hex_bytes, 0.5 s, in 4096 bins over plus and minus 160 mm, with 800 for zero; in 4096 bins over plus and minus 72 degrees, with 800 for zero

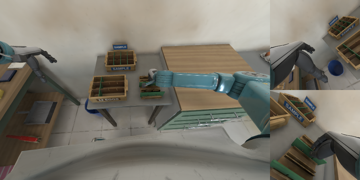R 104 514 374, 0 100 9, -6 -9 99, 7, tips 16 36 125, 21 59 125, 4 58 126. L -379 315 293, 0 100 0, 12 0 -99, 96, tips 15 12 123, 21 -106 124, 4 -106 125. Camera 517, 0 86 51, 100 0 0

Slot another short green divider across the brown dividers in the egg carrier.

8007F7862800800800FFF7FF83A7F48007A48038007BE802800800800800800800000800800800800800800800800800
